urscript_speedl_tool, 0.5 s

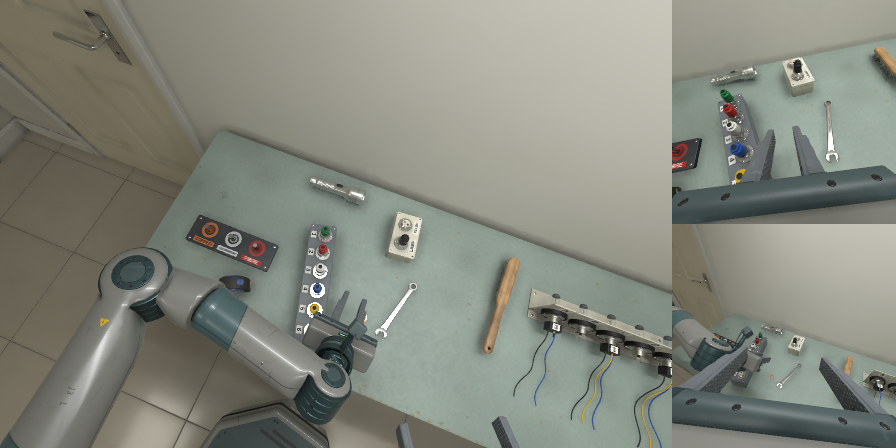R 182 488 -106, -7 50 86, 99 10 3, 128. L 79 745 95, 27 74 61, 91 1 -41, 32. Base. Camera 1656, 5 93 35, 100 -5 0

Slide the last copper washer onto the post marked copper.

speedl(in_tool([0.000, 0.001, 0.000, 0.00, 0.00, 0.00]), a=5) # right
rq_move(0) # right
speedl(in_tool([-0.087, 0.057, 0.086, -0.02, -0.01, 0.05]), a=5) # left
rq_move(191) # left
set_base([0.000, 0.000, 0.000])
